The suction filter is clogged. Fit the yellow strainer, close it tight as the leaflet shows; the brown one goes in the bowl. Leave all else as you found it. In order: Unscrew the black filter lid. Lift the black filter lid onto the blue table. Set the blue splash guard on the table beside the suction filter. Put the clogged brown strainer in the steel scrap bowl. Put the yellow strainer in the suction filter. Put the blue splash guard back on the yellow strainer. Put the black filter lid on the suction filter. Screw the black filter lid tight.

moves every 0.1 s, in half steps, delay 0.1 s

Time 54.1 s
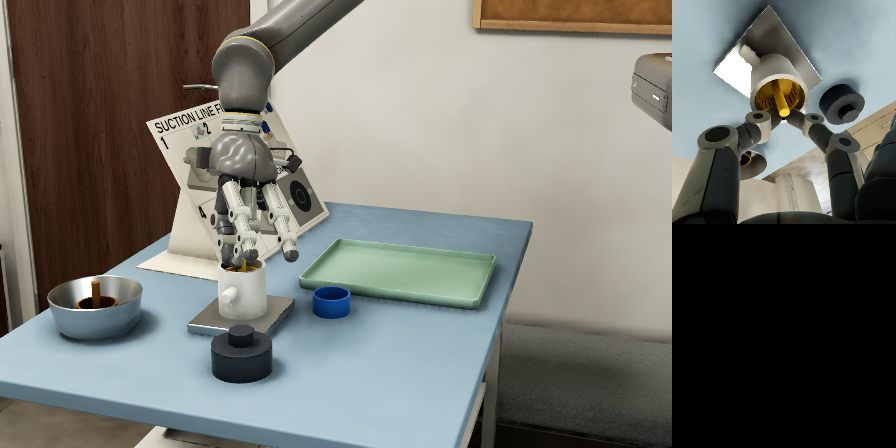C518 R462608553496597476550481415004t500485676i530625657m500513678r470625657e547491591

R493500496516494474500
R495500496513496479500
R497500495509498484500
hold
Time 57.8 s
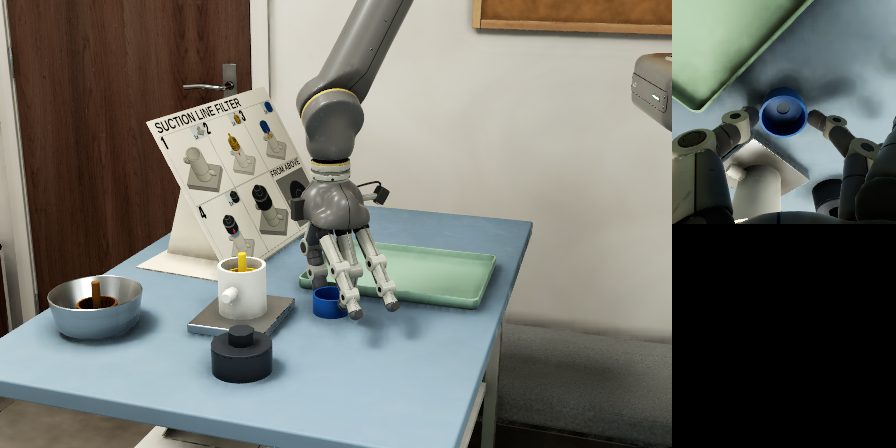C518 R499626563502600498548497412055t500459676i530624658m500537678r470624658e550477587

Ri500492506m500486497r500492506
Rt500511498i500492506m500485497r500492506
Ri500492506m500486497r500492506
Rt500510498i500492505r500492505
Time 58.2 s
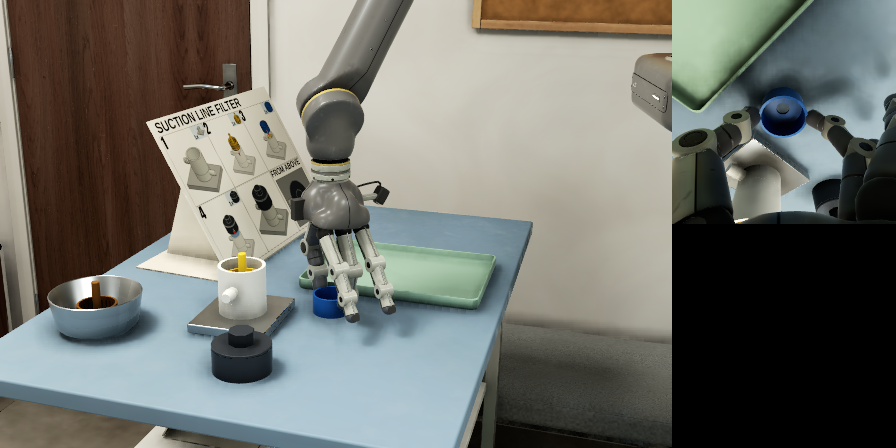C518 R499626563502600498548497412052t500460676i530614665m500536678r470614665e550477587

Ri500492505m500487497r500492505
Rt500509498i500492505r500492505
Ri500492505r500492505
Ri500492504m500488498r500492505
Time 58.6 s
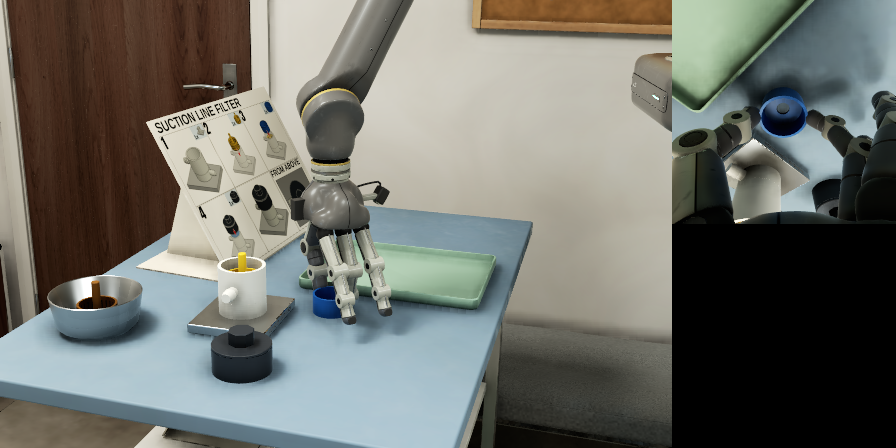C518 R499626563502600498548497412052t500460676i530604672m500536678r470604672e550477587

R500496500r500494503
R498480499i500496502
R497460497i500496501
R488432492502498501500t500508499i500497501r500498500
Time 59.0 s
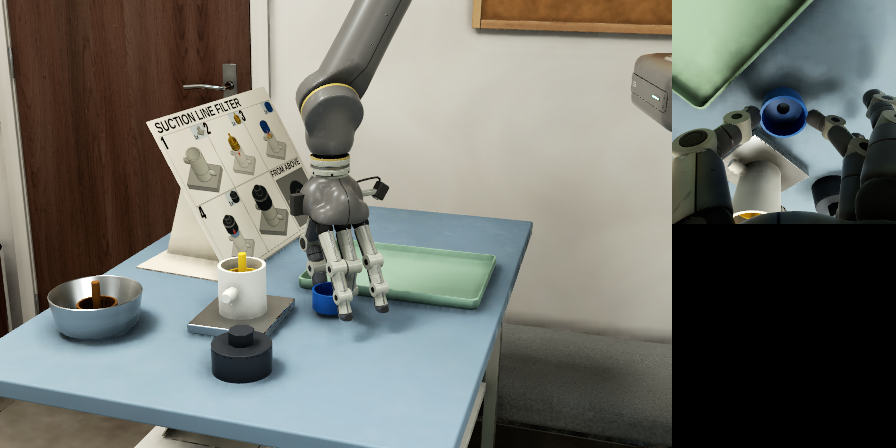C518 R498623563501600498548498412053t500461676i530597675m500537678r470597676e551475587

R473410487503496499500r500498501
R451404481502490494500
R433410479504484493500
R415426478505480491500t500507499m500489498r500499500
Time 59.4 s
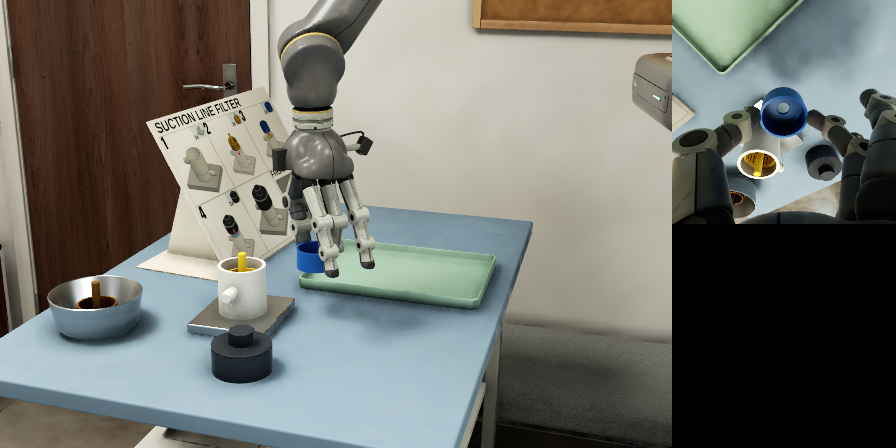C518 R491604559503600500553498415053t500461676i530595676m500537678r470595676e555467586

R405446477505480491500
R407478482504486493500
R418502487504490495500m500490498
R442516491
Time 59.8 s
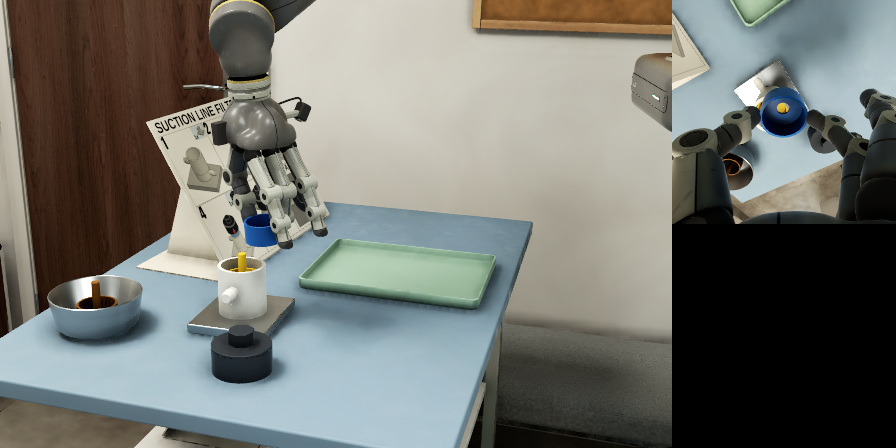C518 R471595555509600504563497422053t500460676i530595676m500537678r470594676e549476578

R467520492502498501500
R484514497
hold
hold
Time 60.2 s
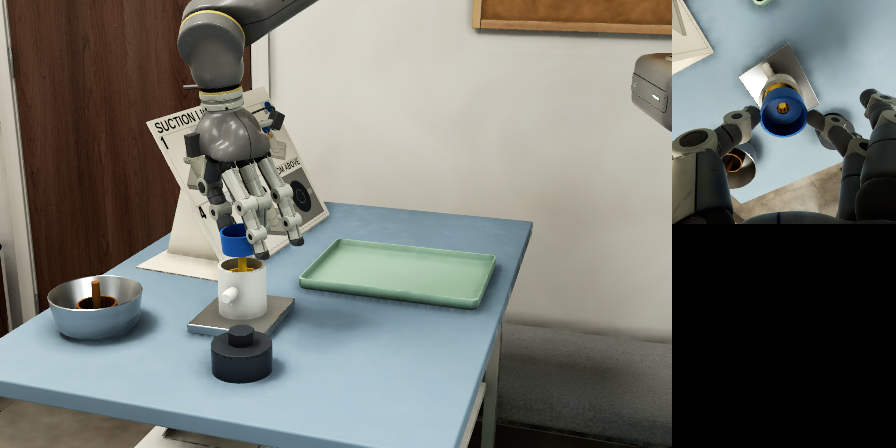C518 R464598553510599505564497423053t500460676i530595676m500537678r470594676e545487572

hold
R500502500
R499506502
R499512502
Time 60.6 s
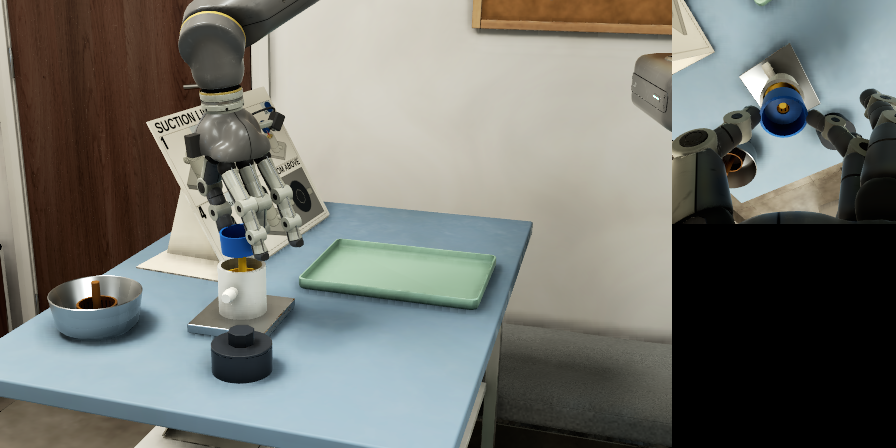C518 R464598553509599505564498423053t500460676i530595676m500537678r470594676e545487572

R499516502
R500516500
R502514501
R502512501
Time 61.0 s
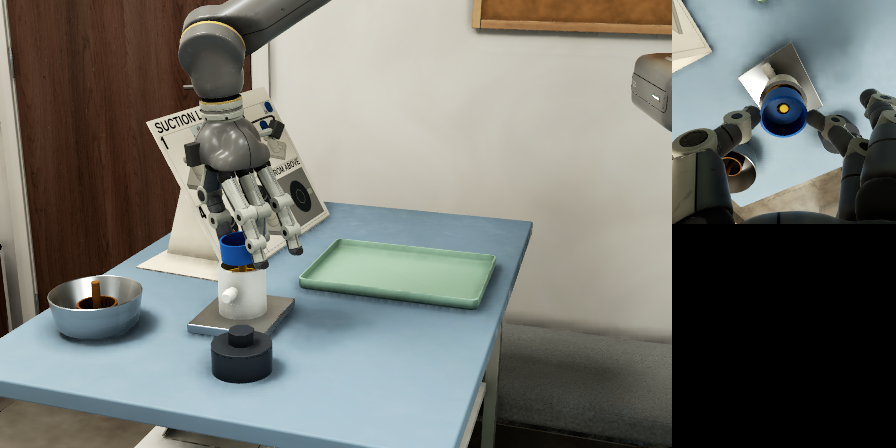C518 R464601554509599505564498423053t500460676i530595676m500537678r470594676e544489572

R502510501
R498508499
R498506499
R500508500497500501500
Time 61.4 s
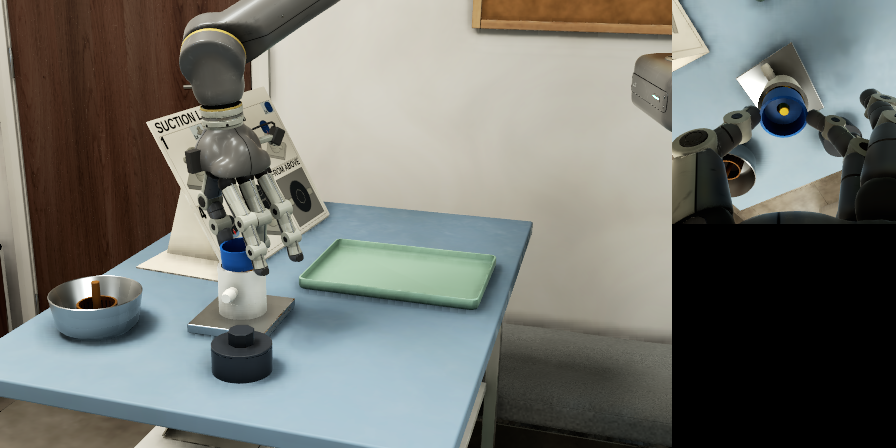C518 R464604554509599505564498423053t500460676i530595676m500537678r470594676e544491572

R502510501497500503500
R503512503494500506500
R503512503491500510500
R505512504493500510500
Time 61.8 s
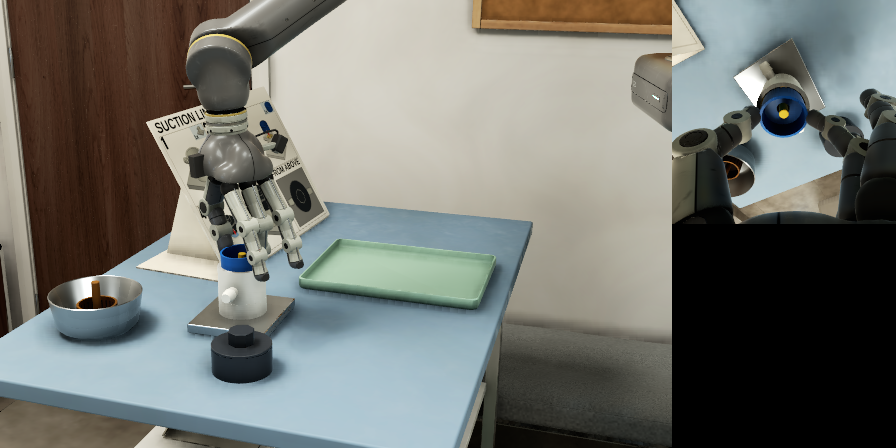C518 R464606554506600501564497424053t500460676i530595676m500537678r470594676e544490574

R504508501496500507500
R500504500
R500500500498500499500
hold
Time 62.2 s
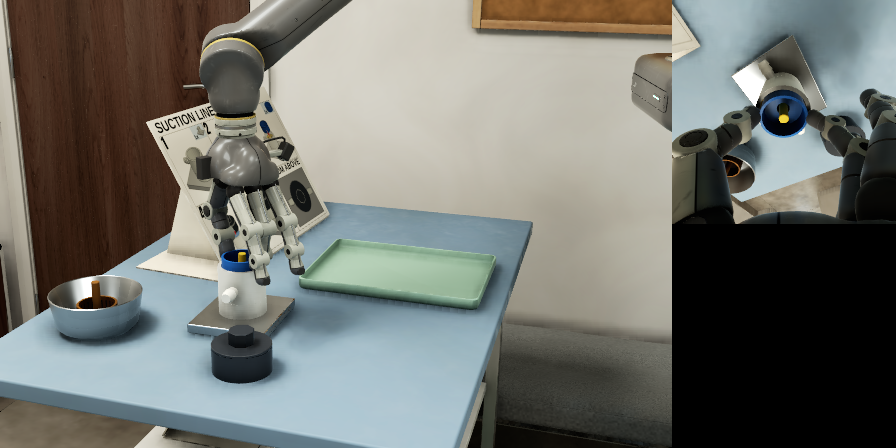C518 R465608554502600498564498424053t500460676i530595676m500537678r470594676e545488578

hold
R500500500t500506499
Rt500499501m500498501r500499500
Rt500479506i500498501m500519505r500498501
Rt500459504i500497502m500536505r500497502
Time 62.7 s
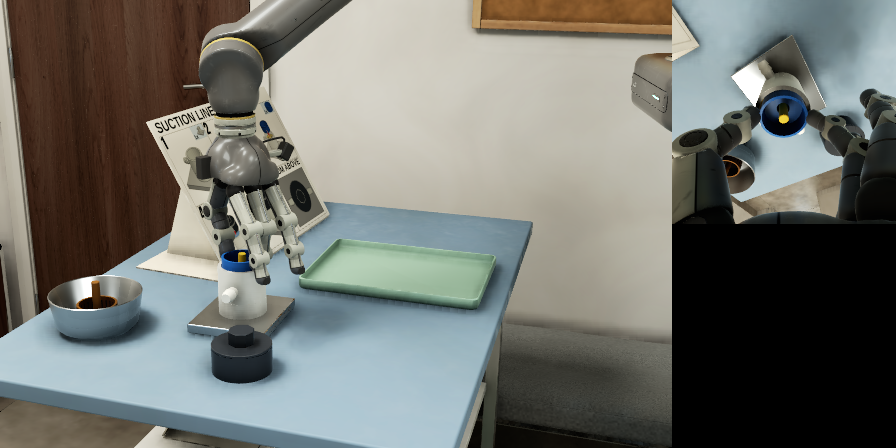C518 R465608554502600498564497424054t500460676i530595676m500537678r470594676e545488579

Rt500456500i500496502m500545500
Rt500467496m500532496r500498501
Rt500481495m500520495
Rt500490496r500499500
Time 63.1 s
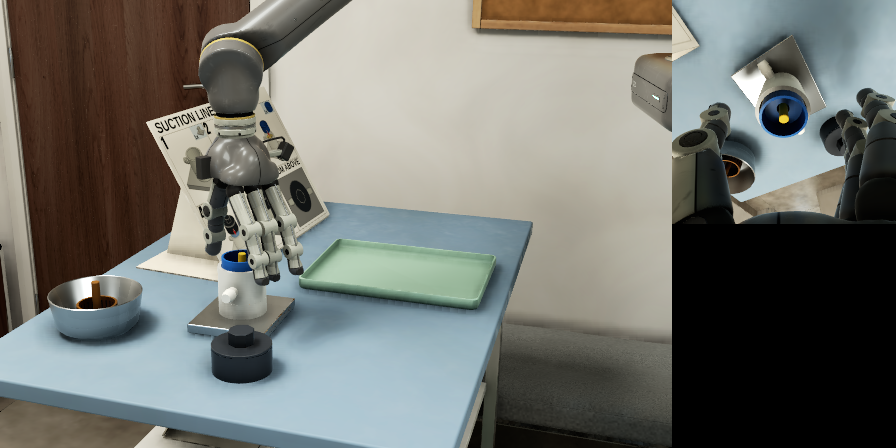C518 R465608554502600498564497424140t500418680i530591678m500581682r470591678e545488579

Rt500494497m500505498
R500498500t500501498i500496500m500498499r500496500
R499488497t500510499i500488500m500489499r500488500
R497478491500498500500t500511500i500488500m500489500r500488500
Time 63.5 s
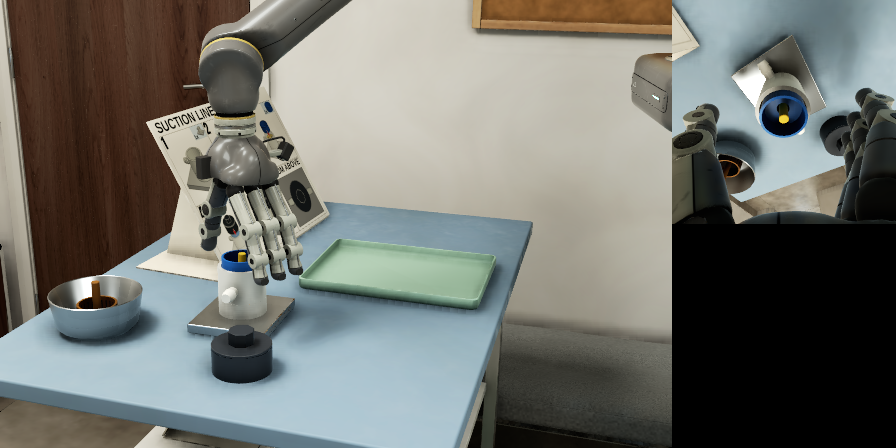C518 R465608554502600498564497424152t500410676i530589678m500589679r470589678e545488579

R489472469500494500500t500504501i500501500m500501500r500501500
R482472444502490501500t500503501i500501500m500501500r500501500
R486478416502480501500t500501500i500497500m500496500r500497500
R491488399501470503500t500502499i500496500m500496500r500496500
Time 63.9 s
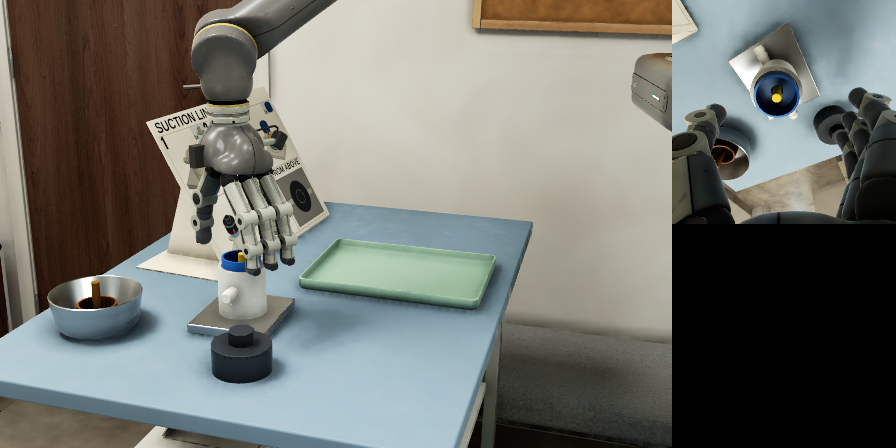C518 R463602547502600498568497426142t500418677i530583678m500583679r470583679e545487574

R505510397501464503500t500502498i500496499m500497499r500497499e493520448
R516530402501464503500t500501500i500501500m500501500r500501500e495524456
R521544419501472503500t500505501i500498500m500498500r500498500
R522544436499482502500t500499500i500499500m500499500r500499500
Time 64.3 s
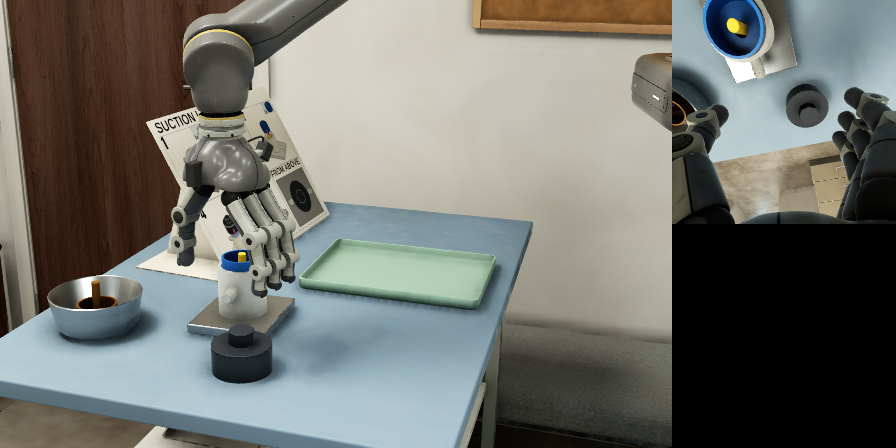C518 R464604525501600500584499446133t500421676i530577678m500578678r470578678e544491562

R520538456499490502500t500503501i500497500m500497500r500497500
R515526473t500498500i500501500m500501500r500501500
R507512490500498500500t500503500i500499500m500499500r500499500
R503504497t500499499i500501500m500501500r500500499
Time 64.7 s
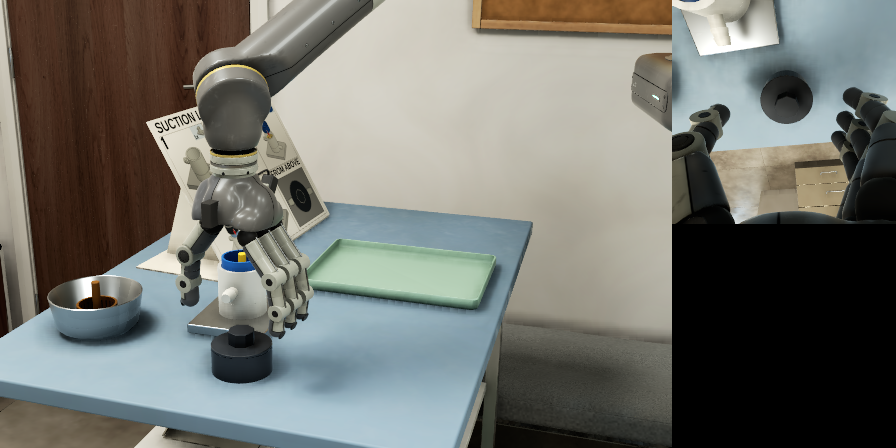C518 R468612515500600500589500454130t500422677i530576678m500576678r470576678e543495557

hold
Rr500501500
R500502500t500503500i500496500m500497500r500495501
R500516500t500512500i500489500m500489500r500487501
R503532499i500489500r500488500
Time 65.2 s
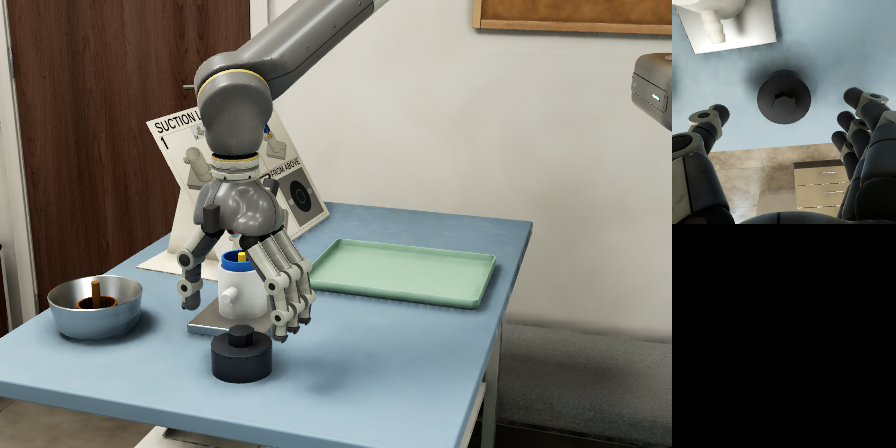C518 R468613514500600500589500455131t500422676i530576678m500576678r470576678e543496556

R503548499t500509500i500489500m500489500r500490500
R501554498t500505500i500489500m500489500r500489500
R500546500t500504500i500489500m500489500r500489500
R502530501t500506500i500489500m500489500r500489500
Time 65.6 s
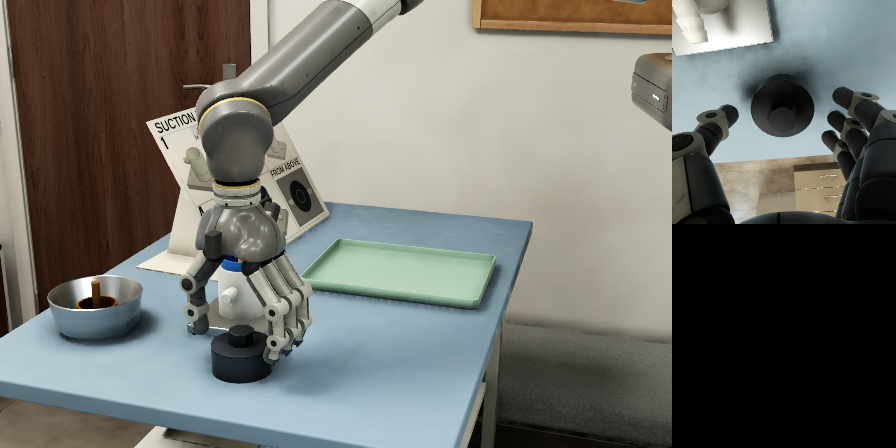C518 R469623514501600500589500455106t500433676i530562678m500562678r470561678e542503555

R501514503t500508500i500488500m500489500r500489500
R500504500t500510500i500488500m500488500r500488500
Rt500510500i500488500m500488500r500488500
Rt500510500i500488500m500488500r500488500
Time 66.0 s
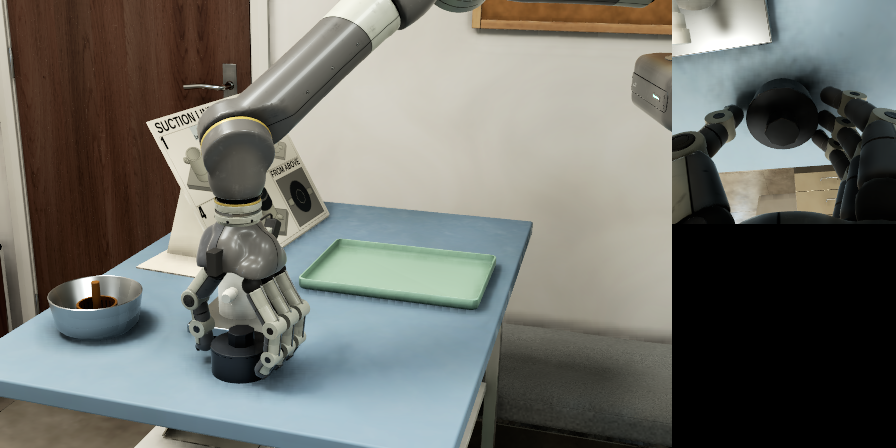C518 R469627514500600500589500455085t500440676i530548678m500549678r470547678e542506554

Rt500498500i500488500m500498500r500489500
Rt500507499i500498499m500496499r500498499
Rt500517498i500497498m500490498r500496498
Rt500527496i500494497m500486497r500493497
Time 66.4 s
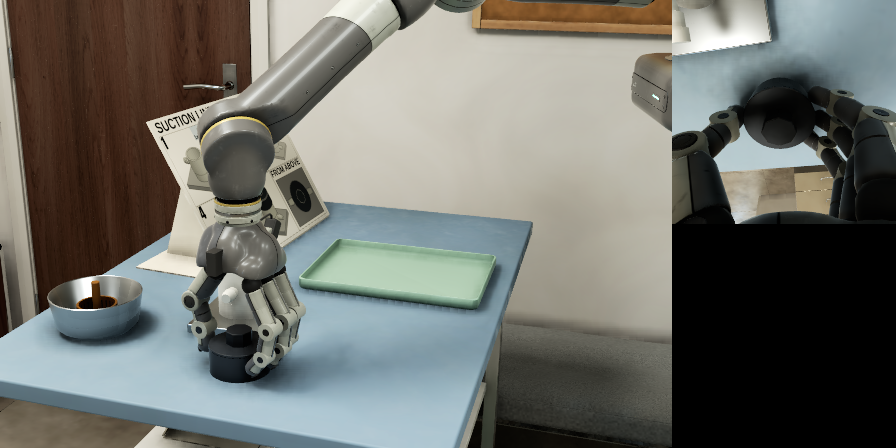C518 R469627514500600500589500455078t500443676i530536678m500545679r470535678e542506554

Rt500523497i500493498m500485497
Rt500526496i500488498m500478496r500486497
hold
hold
R499482502t500526496
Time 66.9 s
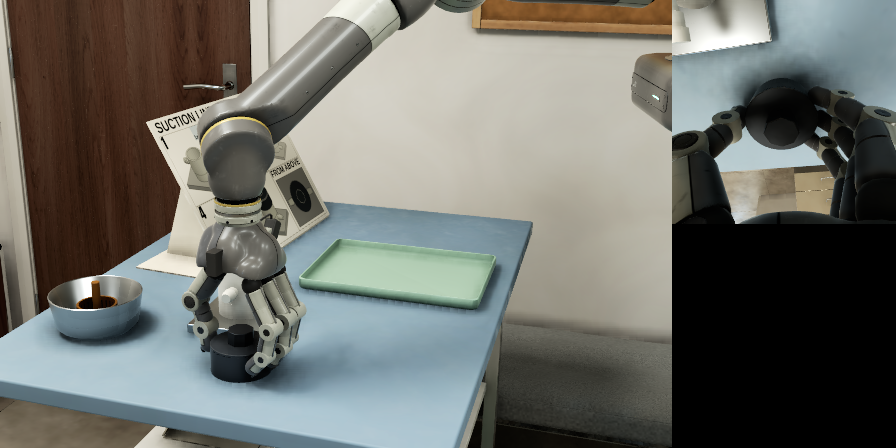C518 R469627514500600500589500455075t500447675i530535677m500545678r470535677e542506554

R499460504
R499436510500498500500
R500418519500494500500
R498406535500490500500
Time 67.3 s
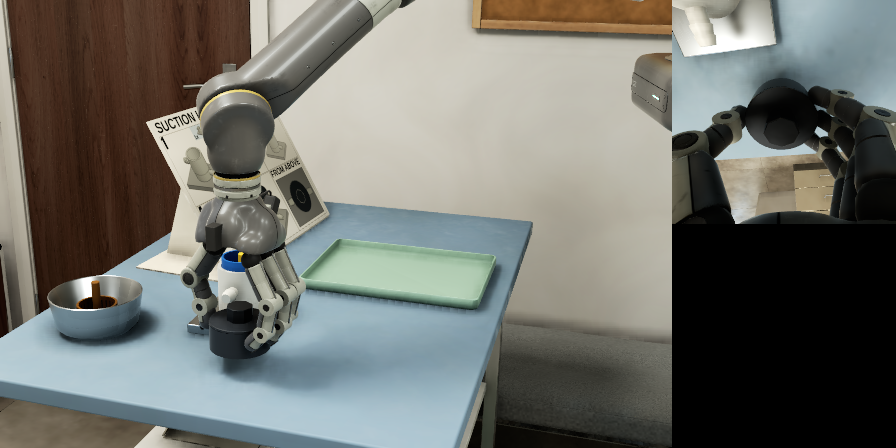C518 R468616515500600500590500456075t500447675i530535677m500545678r470535677e543499556

R495404549498486499500
R493416569499484497500
R494436586501484498500
R493462596501486498500
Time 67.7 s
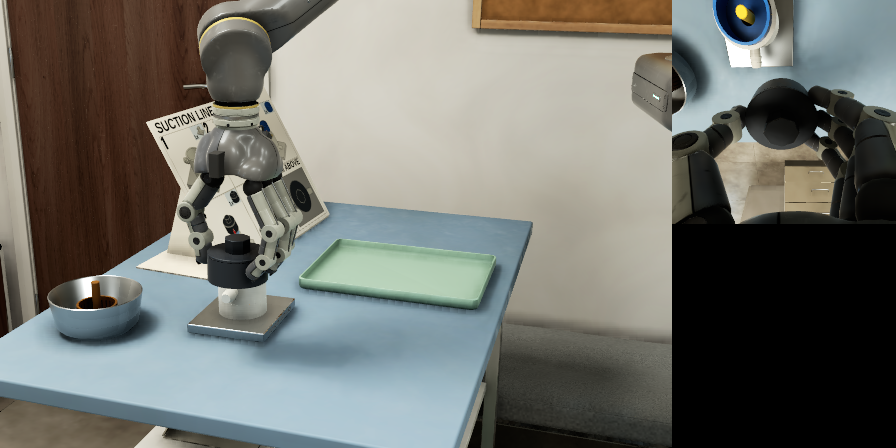C518 R467597528499600500594500466075t500447675i530535677m500545678r470535677e546484565

R495484599501486498500
R496506589501490498500
R497518572500494500500
R497522549
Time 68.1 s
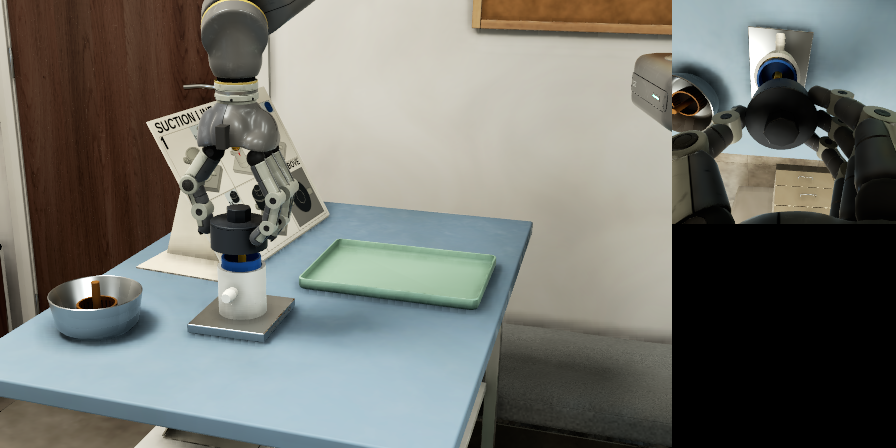C518 R466595548500600500597500475075t500447675i530535677m500545678r470535677e548480577

R499518531
R500510515
hold
hold
